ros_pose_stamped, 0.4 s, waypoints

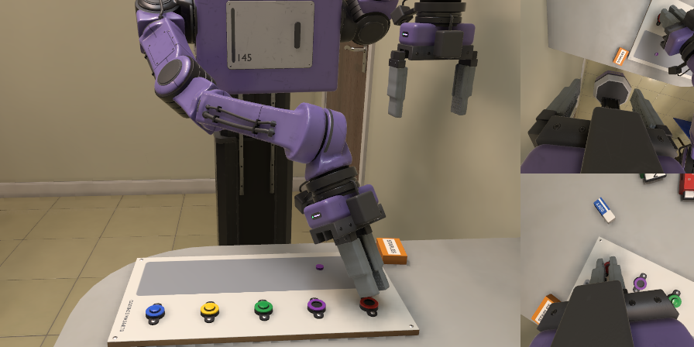R 725 20 36, 47 27 -84, 50 -87 0, 11. L 561 162 230, 0 0 -100, 0 -100 0, 94. Camera 1230 -215 379, -93 16 -33, 17 99 0
right_pose: {position: {x: 0.7251, y: 0.0204, z: 0.0358}, orientation: {x: -0.927, y: -0.247, z: -0.271, w: 0.073}}
right_gripper: {position: 0.0109}
left_pose: {position: {x: 0.5605, y: 0.1619, z: 0.2301}, orientation: {x: -1.000, y: 0.000, z: 0.000, w: 0.000}}
left_gripper: {position: 0.0940}

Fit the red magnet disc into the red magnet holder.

right_pose: {position: {x: 0.7258, y: 0.0213, z: 0.0306}, orientation: {x: -0.926, y: -0.248, z: -0.274, w: 0.072}}
right_gripper: {position: 0.0000}
left_pose: {position: {x: 0.5602, y: 0.1614, z: 0.2304}, orientation: {x: -1.000, y: 0.000, z: 0.000, w: 0.000}}
